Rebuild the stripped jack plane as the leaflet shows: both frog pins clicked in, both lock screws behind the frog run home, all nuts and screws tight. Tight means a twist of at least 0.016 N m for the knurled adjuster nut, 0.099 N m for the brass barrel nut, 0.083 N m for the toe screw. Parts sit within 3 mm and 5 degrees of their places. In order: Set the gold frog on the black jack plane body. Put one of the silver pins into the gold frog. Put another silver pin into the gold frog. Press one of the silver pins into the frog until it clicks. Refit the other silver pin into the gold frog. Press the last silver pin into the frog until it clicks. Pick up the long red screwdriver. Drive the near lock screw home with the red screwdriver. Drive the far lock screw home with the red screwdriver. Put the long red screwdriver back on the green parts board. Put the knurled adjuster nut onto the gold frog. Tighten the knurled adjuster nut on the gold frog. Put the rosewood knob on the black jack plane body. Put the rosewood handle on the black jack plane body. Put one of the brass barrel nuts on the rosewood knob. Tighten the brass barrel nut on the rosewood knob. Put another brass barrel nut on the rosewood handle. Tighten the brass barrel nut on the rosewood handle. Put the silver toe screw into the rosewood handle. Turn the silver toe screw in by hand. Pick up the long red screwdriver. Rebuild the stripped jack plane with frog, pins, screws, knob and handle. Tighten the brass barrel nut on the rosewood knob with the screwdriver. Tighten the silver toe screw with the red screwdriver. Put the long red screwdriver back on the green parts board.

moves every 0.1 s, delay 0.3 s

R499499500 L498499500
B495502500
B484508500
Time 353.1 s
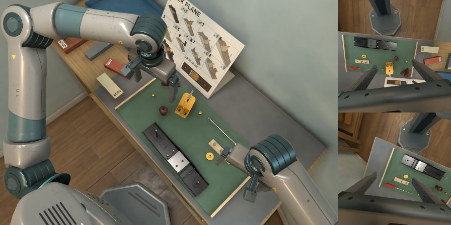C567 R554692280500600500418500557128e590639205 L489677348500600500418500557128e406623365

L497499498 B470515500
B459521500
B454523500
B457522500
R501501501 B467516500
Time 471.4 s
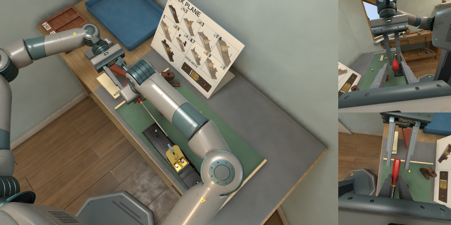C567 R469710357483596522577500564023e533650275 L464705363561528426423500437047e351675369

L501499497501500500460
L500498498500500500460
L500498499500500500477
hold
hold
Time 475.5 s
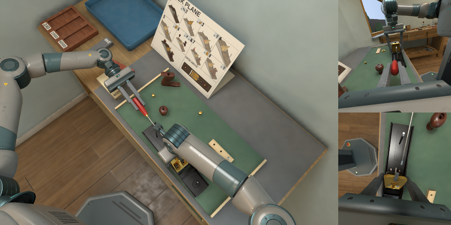C567 R506744306500600500577500564078e562662243 L470732356561528426423500437024e356687371

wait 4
L500499498489494514500
Re500502501 L500498497478489528500e507486501
L501498496468485540500
L501498496465484543500
L501498496465483544500e513479501
L501498497465483543500e512478500
L501498497465483544500
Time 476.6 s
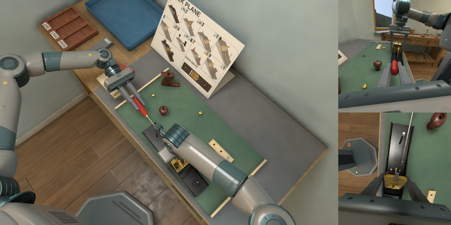C567 R506744306500600500577500564078e562663243 L470731356561528426433469433024e357684371

L501498497465483544500e510487500
L501498497465483544500e505496500
L501499496465483543500
L501499496464483543500e503500500
L501498496464483543500e504503501
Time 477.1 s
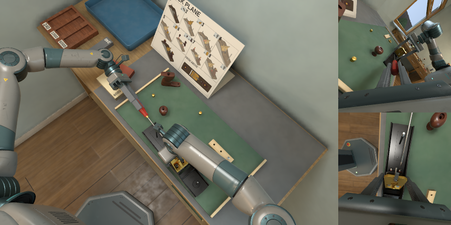C567 R506744306500600500577500564078e562663243 L471731355561529426487411455024e360675371

L501498497464483544500e504503501
L500498497465483544500e503503501
L500499497465483544500e504502501
L501499497467484541500e503500500
L501499497476488529500
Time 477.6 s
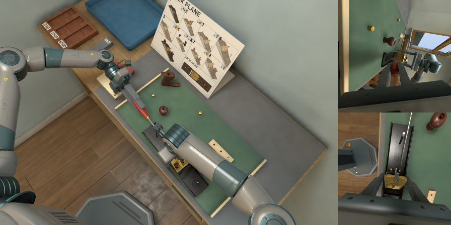C567 R506744306500600500577500564078e562662243 L471731354561528426550414508024e361675371

L500498498487494516500
L500498498495498506500
hold
hold
hold
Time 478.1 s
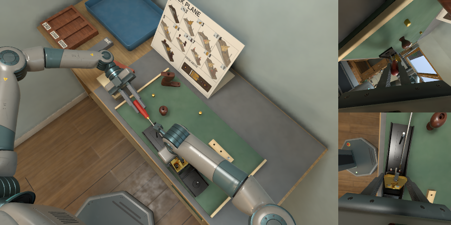C567 R506744306500600500577500564078e562663243 L472731353561529426577458547024e361674371

L501503499498499501500
L503506499497499503500
L504506498497499503500
L503503497
hold
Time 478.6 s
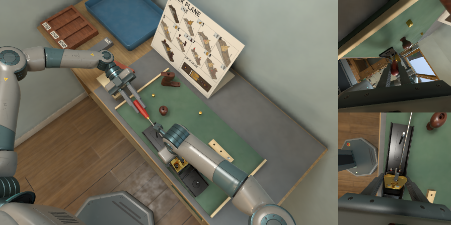C567 R506744306500600500577500564078e562663243 L472731353561529426578462550024e361674371

hold
L500498498
L500497498
L500496498
L499496497
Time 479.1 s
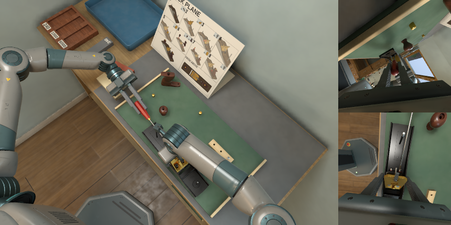C567 R506744306500600500577500564078e562663243 L473733353561528426579465551024e362675371

L500497498
L500498498
L501500498
hold
L501500498
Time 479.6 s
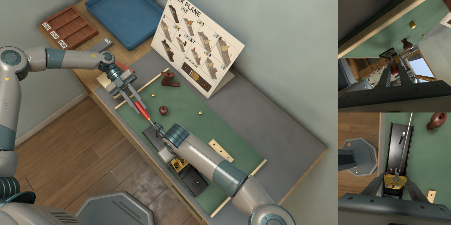C567 R506744306500600500577500564078e562663243 L473732353561529426579465551024e362674371

hold
hold
L500499498513506484500
L500499498526512467500
L500499498536517455500
L500499498539519450500
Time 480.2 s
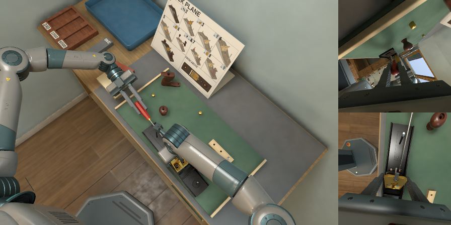C567 R506744306500600500577500564078e562663243 L473733352561529426579465551024e363675371

Re500502501 L501499498540519449500e493527500
L500499497540519449500
L500499497540519449500
L500498497541519449500
L500499497541520449500e497527498
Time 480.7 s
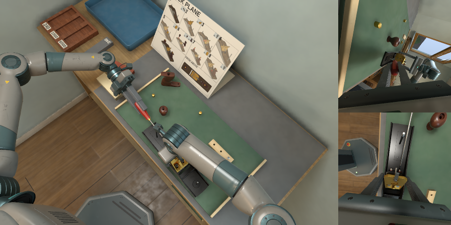C567 R506744306500600500577500564078e562663243 L473733353561529426549413506024e358683371

L500499497540520449500
L500499498540520449500
L500499497540520449500e503525498
L500499497540520449500
L500499497541520449500
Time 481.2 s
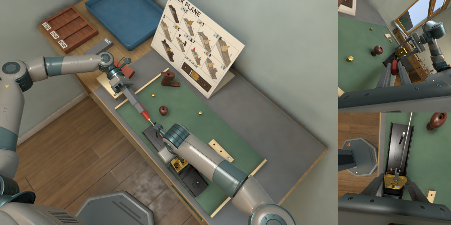C567 R506744306500600500577500564078e562663243 L473733352561529426475419447024e355693370

L500499497541520450500
L500499497541520450500e506524497
L500500498541520450500
L500500498541521450500
L501500498541521450500e509522496
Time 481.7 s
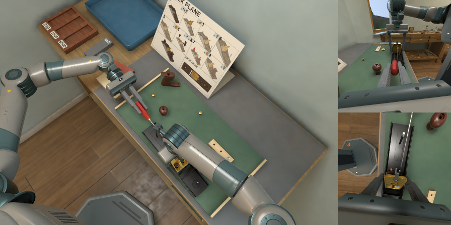C567 R506744306500600500577500564078e563663243 L473733352562529427424497435024e353703369

L501500497541520450500
L501500497541520450500
L500500497539519452500e507520495
L501500497528514466500
L501499497516508481500
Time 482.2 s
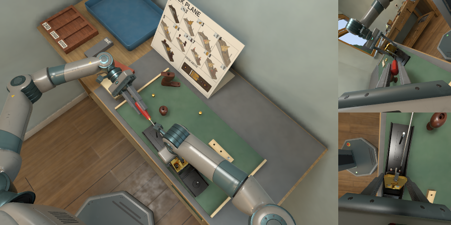C567 R506744306500600500577500564078e562663243 L473733352561528426440577480024e354713367

L501499497
hold
hold
hold
L499498499497499504500
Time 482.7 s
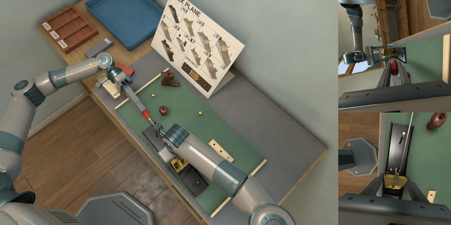C567 R506744306500600500577500564078e562663243 L473733352561528426480596520024e355718365

L498497501494497509500
L497497503483492522500
L497496503471487535500
L498497502463483546500e501480506
L499498501459481550500
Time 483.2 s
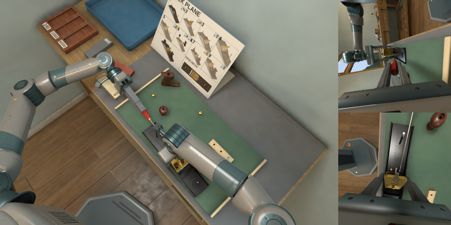C567 R506744306500600500577500564078e562663243 L473733353561529426475595516024e355717365

L500498500459480551500
L500499499459480551500e501478505
L500499499459480551500
L500499499458480551500
L500499499458480552500e505478505
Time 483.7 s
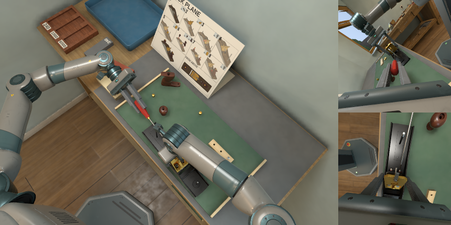C567 R506744306500600500577500564078e562663243 L472732354560528426426554460024e354710367

L501499499458480552500
L501498500459481552500
L501499500459480551500e507477504
L500498499459480551500
L500499499459480551500
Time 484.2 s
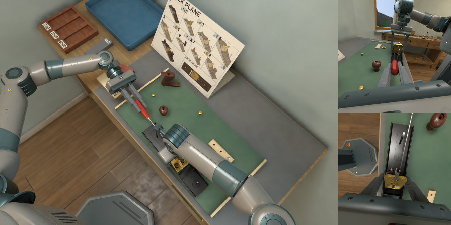C567 R506744306500600500577500564078e562663243 L472732354560528426436463433024e354701369

L500499499459480551500e509478503
L501499499459480552500
L501499500458480552500
Re500501501 L500499499458480552500e513476502
L500499500458480551500
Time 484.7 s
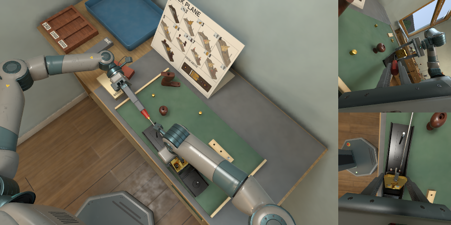C567 R506744306500600500577500564078e562663243 L473732354561528426504406467024e356691371

L500499499459481551500
L500499499459481551500e515476500
L500499499459481552500
L500499499459481552500
L500500499459481552500e521477499
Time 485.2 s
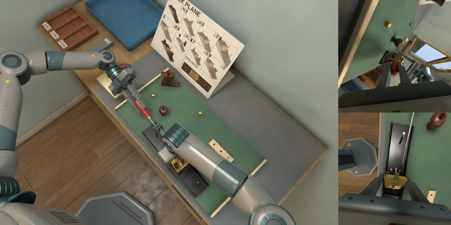C567 R506744306500600500577500564078e562663243 L473732354561528426565428526024e360681371

L500500499459480551500
L500499499459480551500
L500499499460481550500e524478497
L500499499461482548500e518484497
L500499499462482547500e515489498
